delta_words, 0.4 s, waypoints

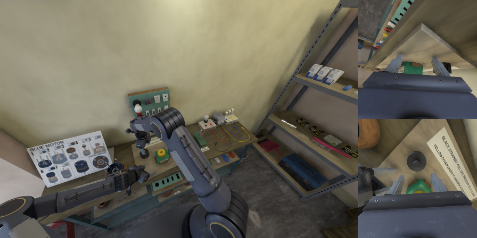R -220 678 463, 0 100 0, 16 0 99, 68. L -197 760 353, 33 73 60, -88 0 48, 76. Base. Camera 1497, 0 67 74, 100 0 0

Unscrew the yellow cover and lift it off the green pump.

R right 103 down 1 near 18 cw 25 L down 7 tipnear 1 B500500500
